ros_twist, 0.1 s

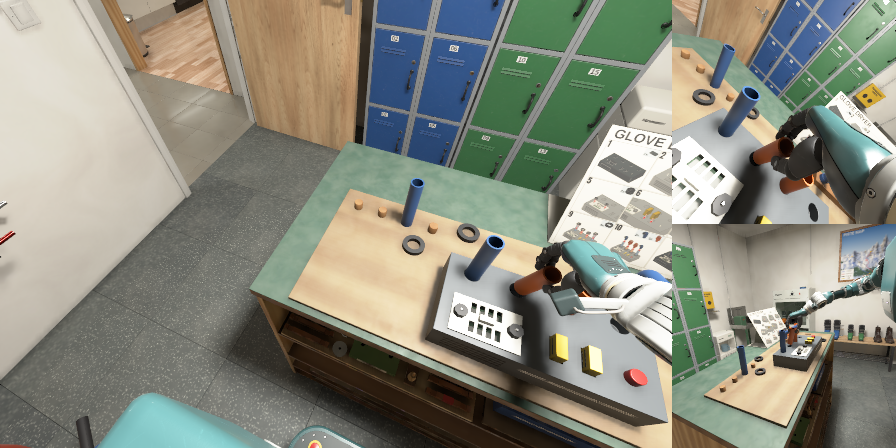R 508 -214 183, 24 7 -97, 94 24 25, 24, tips 16 26 124, 24 65 126, 6 66 126, -10 43 56, -22 41 51. Base. Camera 122 25 664, 56 25 -79, 40 -92 0

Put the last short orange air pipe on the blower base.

twist: {linear: {x: 0.000, y: 0.000, z: 0.000}, angular: {x: 0.00, y: 0.00, z: 0.00}}
gripper: {position: 0.009}
thumb: {thumb_x: 0.000, thumb_y: 0.000, thumb_z: 0.000}
index: {index_x: 0.000, index_y: 0.000, index_z: 0.000}
middle: {middle_x: 0.000, middle_y: 0.000, middle_z: 0.000}
ring: {ring_x: 0.000, ring_y: 0.000, ring_z: 0.000}
little: {little_x: 0.000, little_y: 0.000, little_z: 0.000}
cmd_vel: {linear: {x: 0.000, y: 0.000}, angular: {z: 0.00}}
